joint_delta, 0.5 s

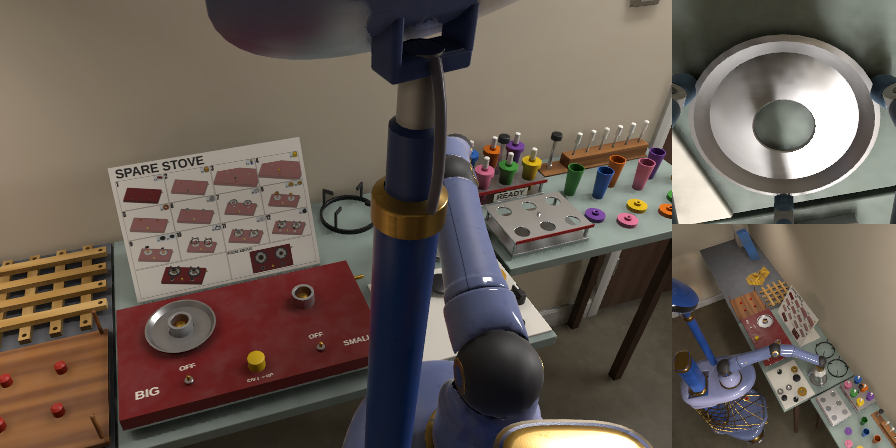R joints -8 73 -29 50 31 63 11, 686 -39 17, 0 0 -100, 89 -46 0, 131, tips 0 -75 147, 63 37 147, -62 36 147. Torso joints 576. Base. Camera -416 198 948, 78 2 -63, 2 -100 -1

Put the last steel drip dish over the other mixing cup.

R415381495678491452509485t500511503i484491503m515492503
